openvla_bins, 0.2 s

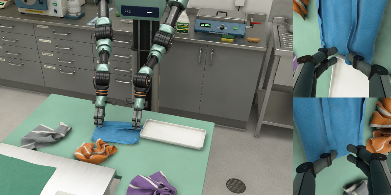R -240 135 1600, -7 99 9, -14 8 -99, 19, tips 0 -19 145, 12 17 147, -12 17 146. L -48 146 1580, -10 99 10, 14 -8 99, 19, tips 0 18 145, 12 -17 146, -12 -17 147. Base. Camera 1884, 1 -84 -55

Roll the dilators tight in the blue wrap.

128 122 120 128 128 128 37 128 128 128 128 128 128 128 128 128 127 123 121 128 128 128 38 128 128 128 128 128 128 128 128 128 128 128 128
